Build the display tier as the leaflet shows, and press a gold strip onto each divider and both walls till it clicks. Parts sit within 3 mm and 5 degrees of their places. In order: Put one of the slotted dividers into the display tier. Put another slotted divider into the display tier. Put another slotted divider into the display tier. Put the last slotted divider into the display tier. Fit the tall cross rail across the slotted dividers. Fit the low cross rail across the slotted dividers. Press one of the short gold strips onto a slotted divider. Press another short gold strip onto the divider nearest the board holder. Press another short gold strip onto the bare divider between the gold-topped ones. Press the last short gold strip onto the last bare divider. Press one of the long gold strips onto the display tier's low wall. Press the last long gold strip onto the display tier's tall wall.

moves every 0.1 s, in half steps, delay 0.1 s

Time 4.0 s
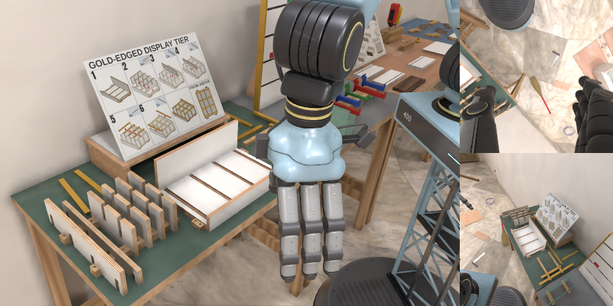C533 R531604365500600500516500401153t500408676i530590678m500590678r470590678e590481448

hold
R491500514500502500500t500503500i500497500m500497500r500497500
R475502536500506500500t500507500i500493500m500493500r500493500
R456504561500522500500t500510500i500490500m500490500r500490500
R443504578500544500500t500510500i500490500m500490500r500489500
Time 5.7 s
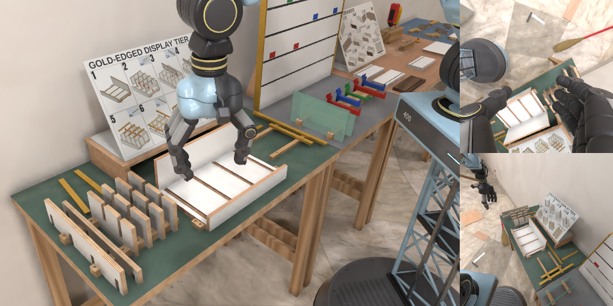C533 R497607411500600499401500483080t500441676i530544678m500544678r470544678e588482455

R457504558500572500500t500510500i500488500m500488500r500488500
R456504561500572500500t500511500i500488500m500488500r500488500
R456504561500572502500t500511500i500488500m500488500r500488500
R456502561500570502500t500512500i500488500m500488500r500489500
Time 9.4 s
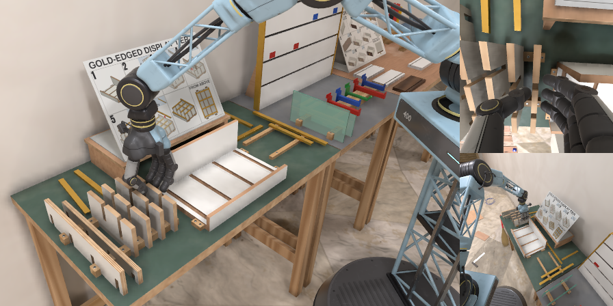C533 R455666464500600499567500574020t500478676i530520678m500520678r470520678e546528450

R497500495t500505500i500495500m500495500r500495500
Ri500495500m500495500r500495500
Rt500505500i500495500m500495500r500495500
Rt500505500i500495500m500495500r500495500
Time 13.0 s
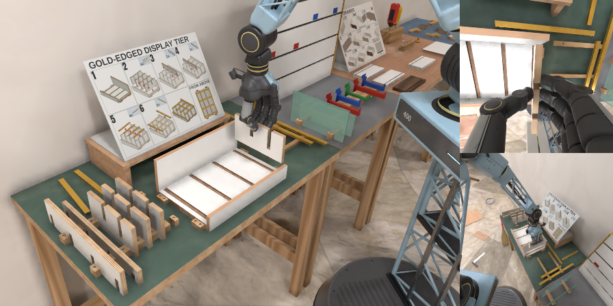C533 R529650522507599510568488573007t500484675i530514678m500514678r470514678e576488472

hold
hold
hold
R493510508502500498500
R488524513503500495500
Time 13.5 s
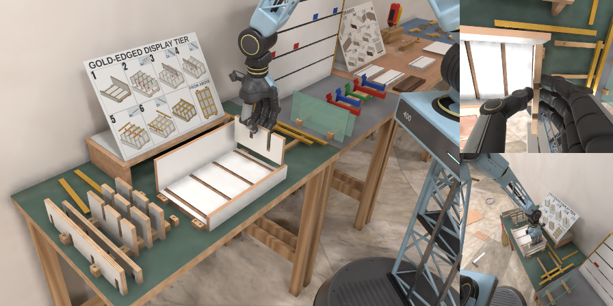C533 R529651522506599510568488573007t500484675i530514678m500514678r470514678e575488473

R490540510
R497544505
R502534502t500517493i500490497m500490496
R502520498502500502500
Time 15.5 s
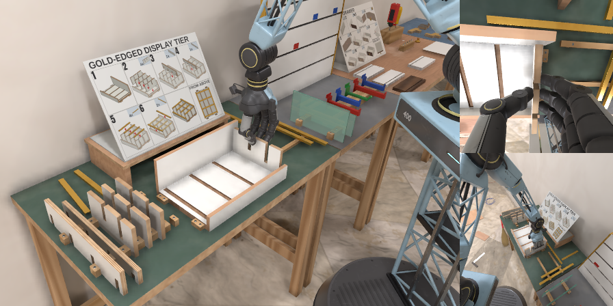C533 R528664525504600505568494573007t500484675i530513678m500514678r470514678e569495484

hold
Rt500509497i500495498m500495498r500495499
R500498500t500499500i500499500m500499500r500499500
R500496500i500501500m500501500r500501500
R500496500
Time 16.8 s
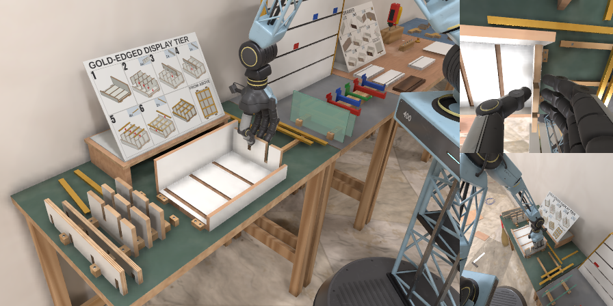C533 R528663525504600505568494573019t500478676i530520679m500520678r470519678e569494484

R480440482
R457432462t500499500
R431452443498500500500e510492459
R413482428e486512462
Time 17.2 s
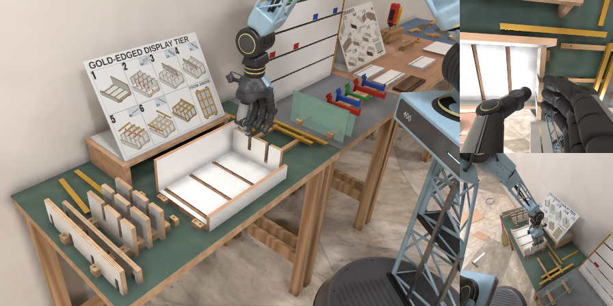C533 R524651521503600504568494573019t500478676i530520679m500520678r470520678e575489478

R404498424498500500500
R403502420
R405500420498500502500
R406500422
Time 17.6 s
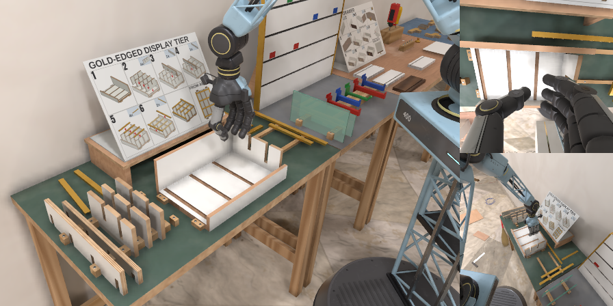C533 R505649505504600503568495573020t500477676i530520679m500520678r470520678e570493469

R406500422498500502500
R405500420
R406500422497500505500
R406500422
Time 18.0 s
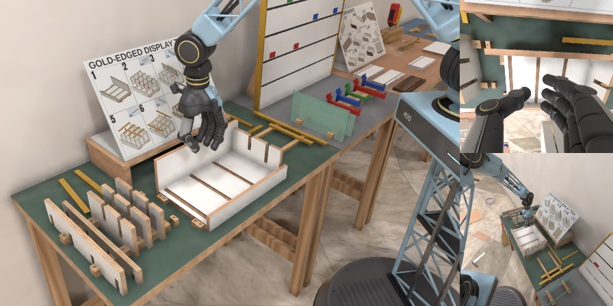C533 R485649488503600503568496573020t500477676i530520679m500520678r470520678e563501459

R408500423
R406502422498500502500
R406502422
R409504425497500503500
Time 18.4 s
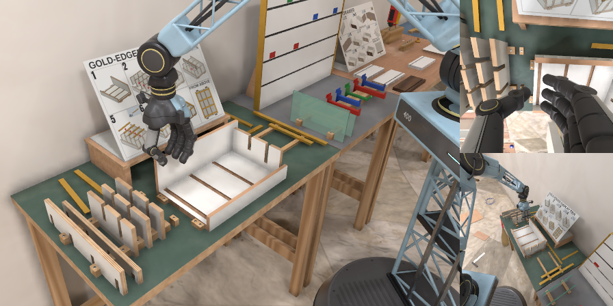C533 R465649471502600501568498573020t500477676i530520679m500520678r470520678e556512452

R423520437
R443538455
R471544478
R491538494
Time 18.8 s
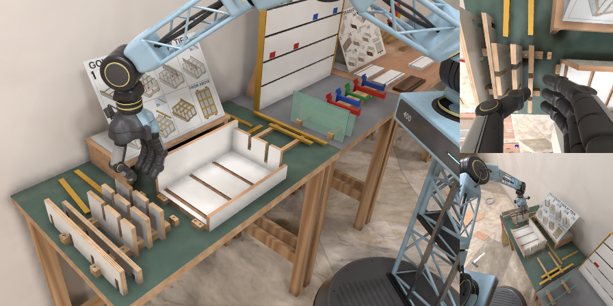C533 R449653457502600500568499573020t500477676i530520679m500520678r470520678e548526447

R500520502
hold
R500500502500500502500
hold
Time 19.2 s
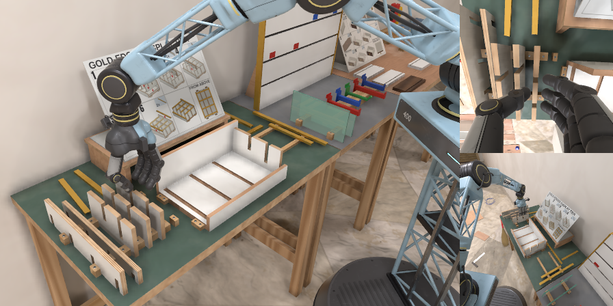C533 R448658456501600500568499573020t500477676i530520679m500520678r470520678e546530447

hold
hold
R502514500
R502530500
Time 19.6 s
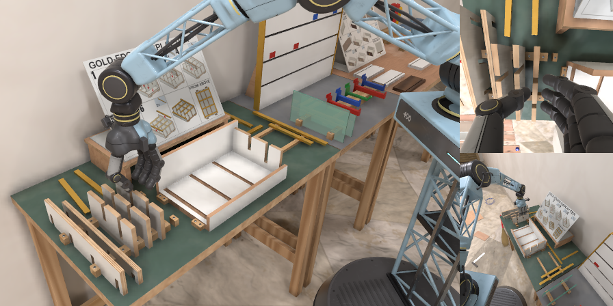C533 R448658457500600500568500573020t500477676i530520679m500520678r470520678e546530447

R500536502
R500528502
R500520500
R500516500
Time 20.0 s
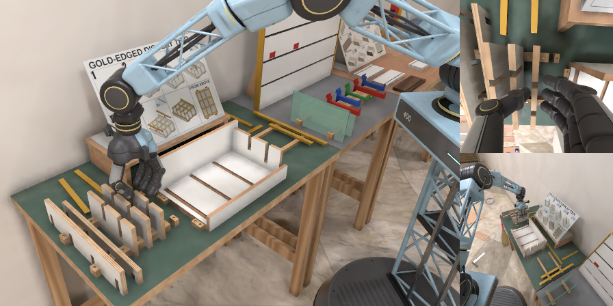C533 R448665457501600500568499573020t500477676i530520679m500520678r470520678e544533447

R500510500
hold
hold
R499500496t500501500i500497499m500498500r500498500
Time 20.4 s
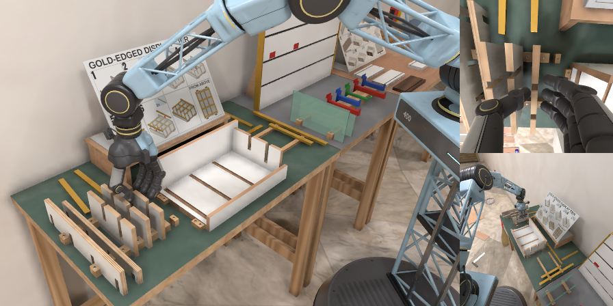C533 R448667457500600500568500573020t500477676i530520679m500520678r470520678e544534447

R497500495t500504500i500494499m500494500r500495500
Rr500495500
Rt500504500i500495500m500494500r500495500
Rt500504500i500496500m500494500r500495500
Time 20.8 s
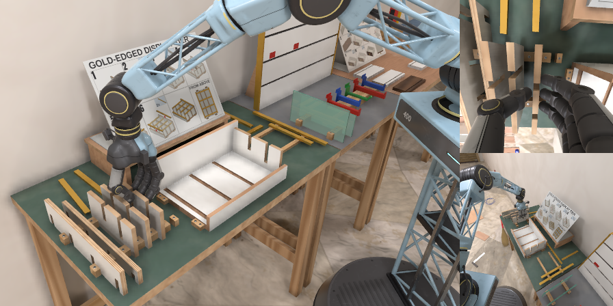C533 R448667456500600500568500573012t500480676i530515678m500515678r470516678e544535446

Rt500504500i500495500m500494500r500495500
Rt500499500i500499500m500499499r500494500
R500500500t500507498i500497499m500496498r500497499
R500496500t500514494i500494497m500493496r500494497
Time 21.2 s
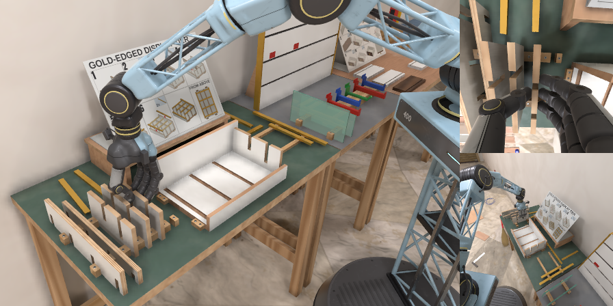C533 R448666456500600500568500573010t500480676i530513678m500513679r470512679e544535446

R500480500t500521491i500491496m500490496r500492495
R500454500t500519491
R507420503t500519492i500491496m500489496r500490496
R521398504
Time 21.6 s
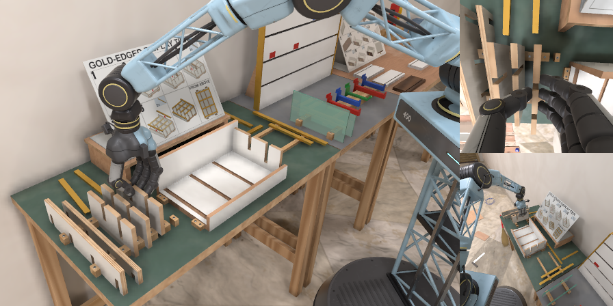C533 R448660456500600500568500573007t500483675i530512678m500512678r470512678e545532446

R552400512502500500500e552410503
R581418518503500497500
R605450523505500495500
R618478528505500495500
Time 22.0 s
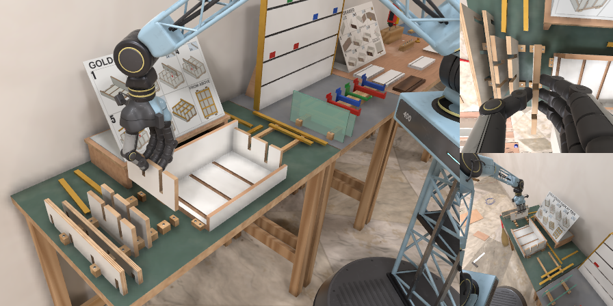C533 R460641459500600502568499573007t500483675i530512678m500512678r470513678e556514447

R624494533505500495500
R622498546505500495500
R613500560505500495500
R604500574505500495500
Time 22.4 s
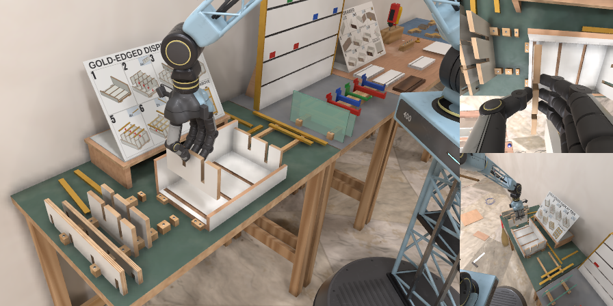C533 R486640467503600505568495573007t500483675i530512678m500512678r470513678e569498447

R588500590505500495500
R575500603505500495500
R562500611505500495500
R554504611505500495500
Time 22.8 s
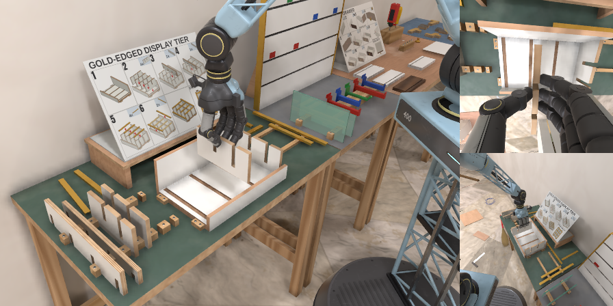C533 R503640487505600508568491573007t500483675i530512678m500512678r470513678e576490453

R541526589
R529552557
R514556528
R506540509e475520509
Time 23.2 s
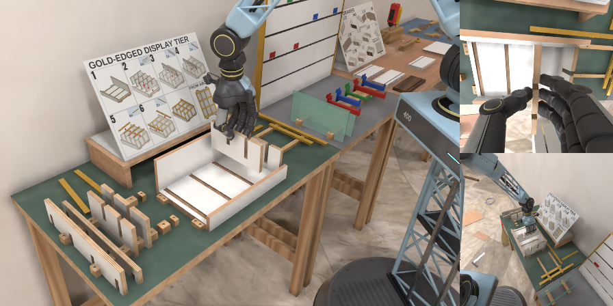C533 R511648504507599510567488573007t500483675i530512678m500512678r470513678e574491461

R502520500e487510505
R500506498e496504501
Re500502498
hold
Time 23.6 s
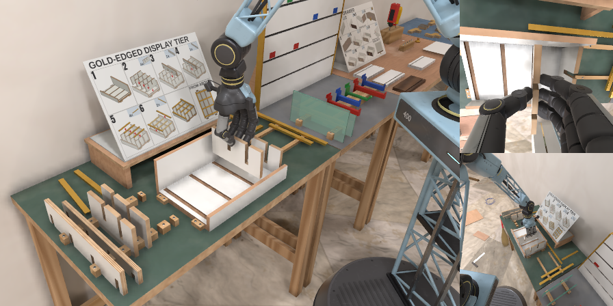C533 R511652504507599510567488573007t500483675i530512678m500512678r470513678e570493462

hold
hold
R495510505502502498500
R492522510
R494538509502500498500
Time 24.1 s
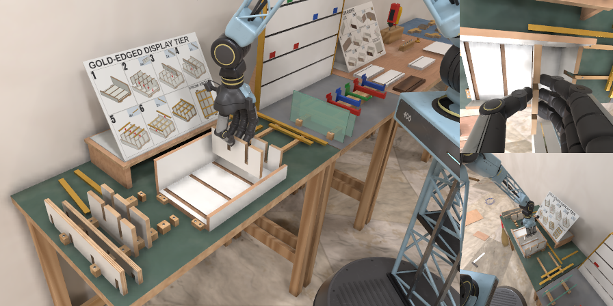C533 R511652505507599510568488572007t500483675i530512678m500512678r470513678e570494462

R499544504
R502536500502500502500
R500520500
R500508500
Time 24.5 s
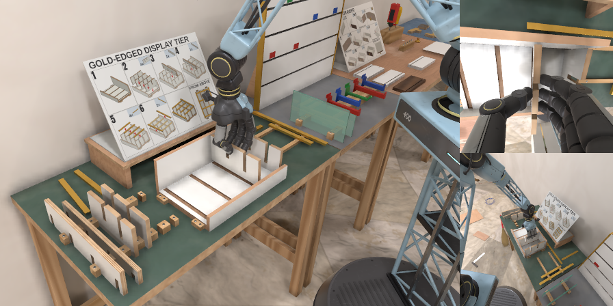C533 R510661506508599511568486572007t500483675i530512678m500512678r470513678e564500462

R500504500
R499502496
R499500494
R496500493
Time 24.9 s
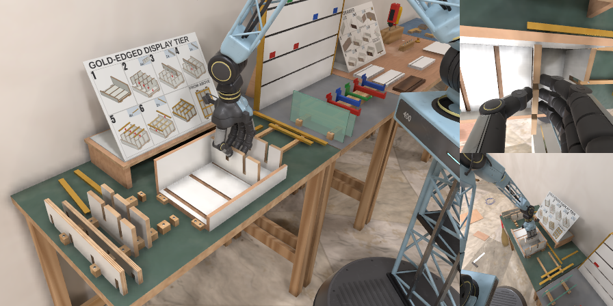C533 R510662505508599512568486572007t500483675i530512678m500512678r470513678e563501462

R497500495
R501500496498500502500
R504502499497500503500
R505504505495500503500
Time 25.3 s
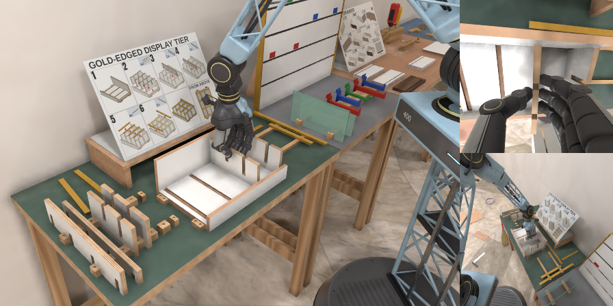C533 R510663504507599512568487572007t500483675i530512678m500512678r470513678e563501461

R506506509493500504500
R507506513491500504500
R509504512489500504500
R506504509
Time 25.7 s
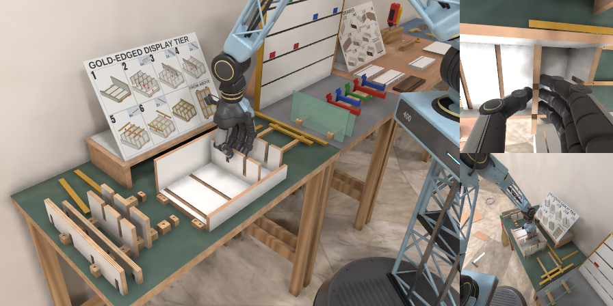C533 R511664506505600507568492573007t500483675i530512678m500512678r470513678e564500468

hold
hold
hold
R500500500
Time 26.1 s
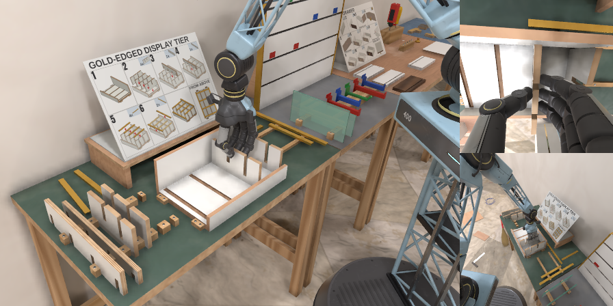C533 R511664507503600504568495573006t500483675i530512678m500512678r470513678e564499472

hold
hold
hold
Rt500514494i500493497m500492497r500492496
R500498500t500505498i500497499m500497499r500497499
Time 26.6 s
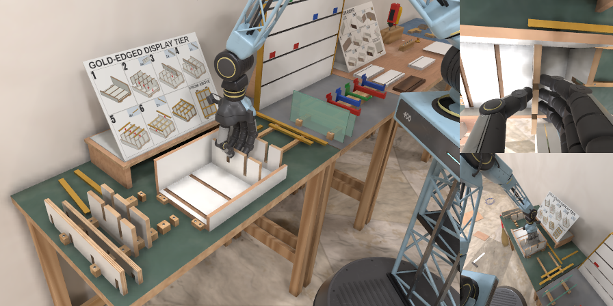C533 R511664507503600504568495573007t500483675i530513678m500512678r470513678e564499472

R500496500t500499500i500501500m500501500r500501500
R500496500
R500496500t500499500i500501500m500501500r500501500
Ri500501500m500501500r500501500
Rt500497500i500503500m500503500r500503500
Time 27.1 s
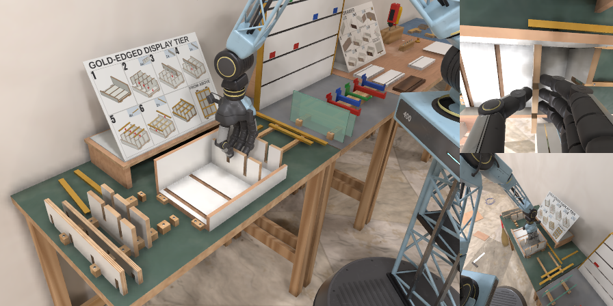C533 R511663507503600504568495573011t500480676i530514678m500514679r470514679e564499472

Rt500495500i500506500m500506500r500506500
hold
Rt500498500
R500496500
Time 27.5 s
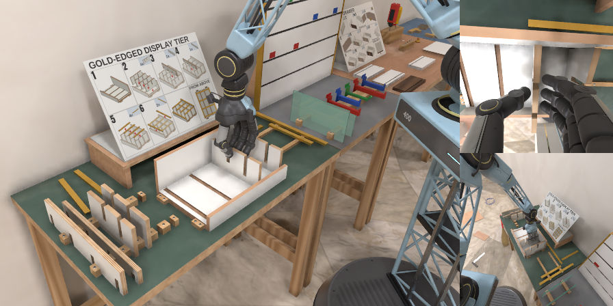C533 R511663507503600504568495573020t500476676i530519678m500519679r470520679e564498472

R500480500t500501500
R497460497
R482440483m500500499
R460432466e530474477
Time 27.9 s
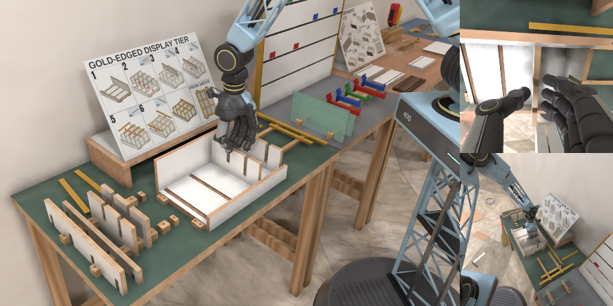C533 R511657506503600504568495573020t500477676i530520678m500520679r470520679e567496471

R435452444500500500500e510494469
R420480429498500500500e485518460
R409498419e470534457
R407500419498500502500e467538460
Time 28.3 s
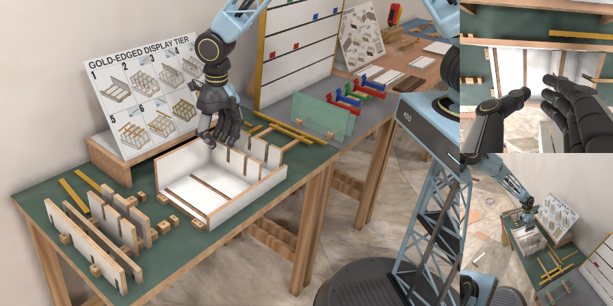C533 R497649494503600503568496573020t500477676i530520678m500520678r470520679e569495464

R408500421
R409500419
R409502419497498503500
R409500419
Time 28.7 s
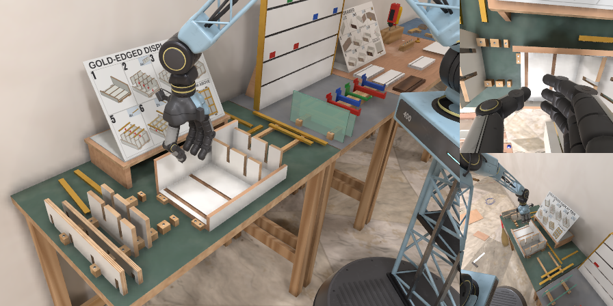C533 R477649476502600503568496573020t500477676i530520678m500520678r470520679e562504455

R408500421
R407500419499500504500
R408502421
R412504425497500503500
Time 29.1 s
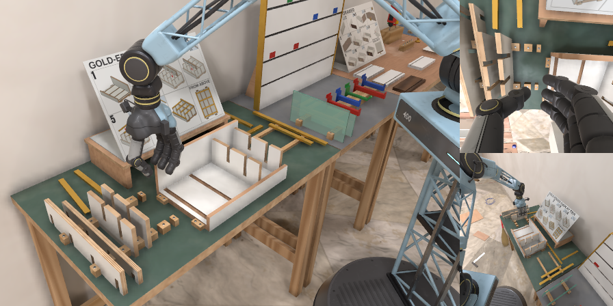C533 R458649459501600502568498574020t500477676i530520678m500520678r470520679e554515448

R427522436497500503500
R447540454
R473544477
R491536494
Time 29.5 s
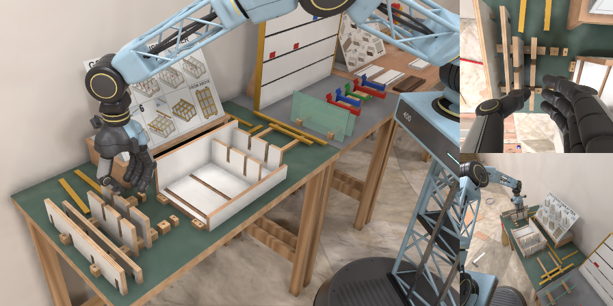C533 R444654446501600500568499574020t500477676i530520678m500520678r470520679e547530443

R500520502
hold
R500500502
hold
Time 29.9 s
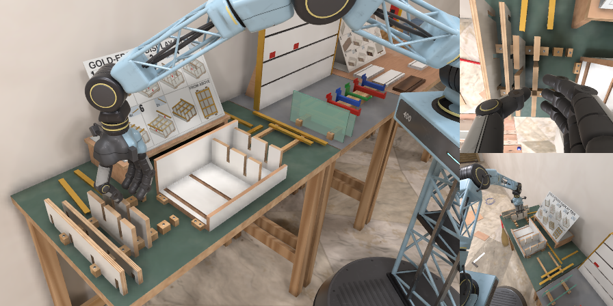C533 R444658446500600500568500574020t500477676i530520678m500520678r470520679e545534443

hold
hold
R500514500
R498530500
R498534500
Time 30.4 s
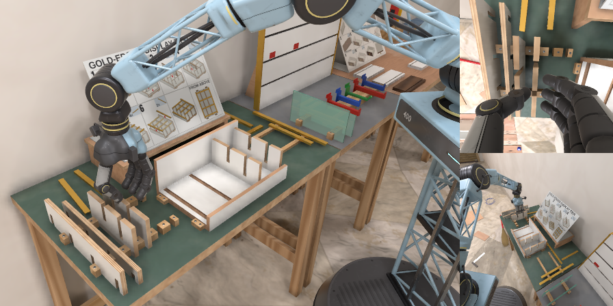C533 R444659446500600500568500574020t500477676i530520678m500520678r470520679e545534443

R498528500
R500520500
R500518500
hold
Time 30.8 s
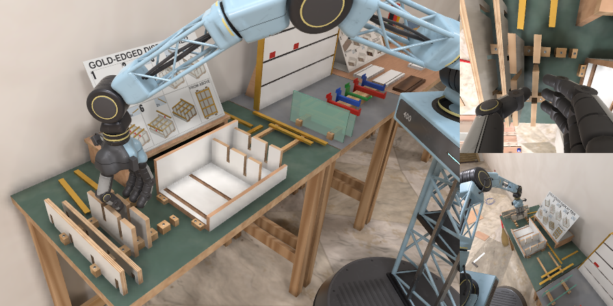C533 R443665446500600500568500574020t500477676i530520678m500520678r470520679e543538443

hold
hold
hold
R498500498t500502500i500498500m500499500r500497499
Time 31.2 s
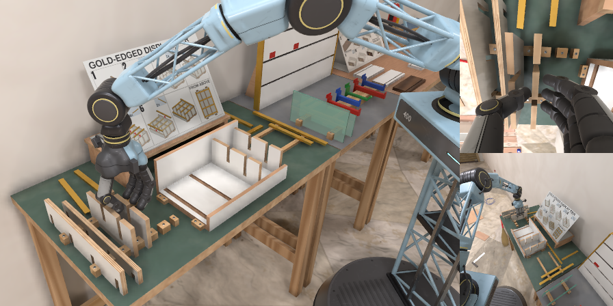C533 R443666446500600500568500574020t500477676i530520678m500520678r470520679e543539443

R497500497t500505500i500495500m500496500r500494499
Ri500495500
Rt500505500i500495500m500496500r500495500
R500500500t500505500i500495500m500496500r500496500
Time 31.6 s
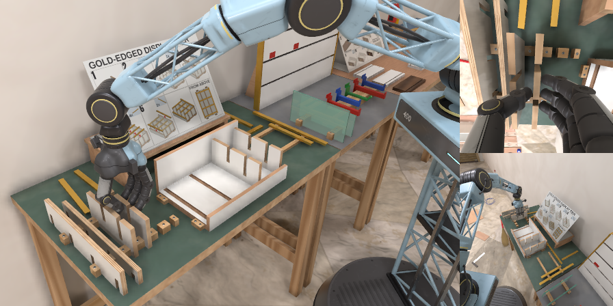C533 R443666446500600500568500574014t500480676i530517678m500517678r470516678e543539443

Rt500501500i500495500m500496500r500499500
Ri500499500m500496501r500501500
Rt500504499i500497499m500499500r500498500
R500498500t500512495i500494497m500496498r500494498
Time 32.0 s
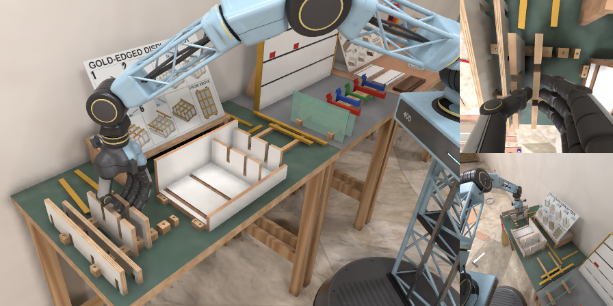C533 R443666446500600500568500574010t500481676i530514679m500514679r470515678e543539443

R500482500t500519492i500490496m500493496r500490496
R500458500t500520491i500489496m500491496r500490496
R502426500r500490496
R504404501500494500500
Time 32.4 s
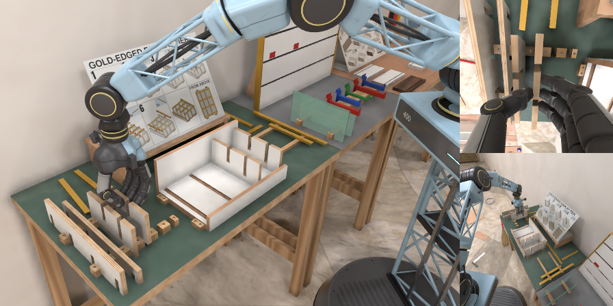C533 R443661446500600500568500574007t500484676i530514678m500514678r470514678e544537443

R511392502500474500500i500489495m500491496
R521396504500454498500
R528412504500438498500
R532432506502430498500
